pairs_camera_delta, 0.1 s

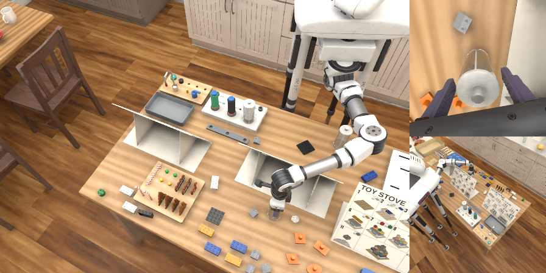R 291 278 1361, 8 56 83, 22 -82 53, 74. Base. Camera 2249, -8 -56 -82

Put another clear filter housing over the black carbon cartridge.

grip=-40
